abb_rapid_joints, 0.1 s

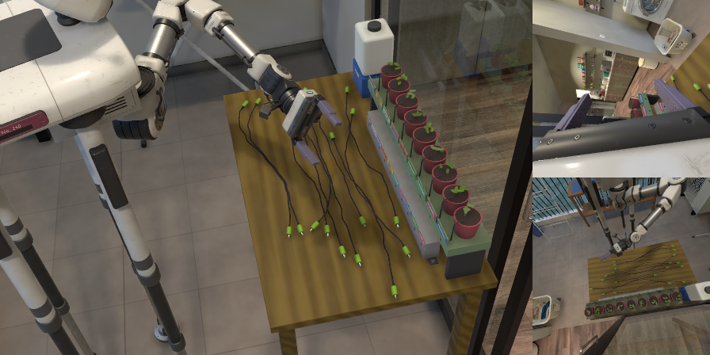R joints -53 108 96 134 -46 13 13, 581 -300 322, 1 -99 -16, -44 14 -89, 110. Torso joints 668. Base. Camera 37 -1233 1335, 27 64 -72, 88 -47 -10
MoveAbsJ [-52.8,108.5,96.5,133.7,-45.6,13.1,12.7], vmax, fine, tool0;
g_MoveTo 110.0;
Set_torso [668.4];
Set_base [0.0,0.0,0.0];

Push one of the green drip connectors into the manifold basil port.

MoveAbsJ [-53.4,107.7,102.0,135.6,-57.2,-1.0,0.1], vmax, fine, tool0;
Set_base [-0.1,0.0,0.0];
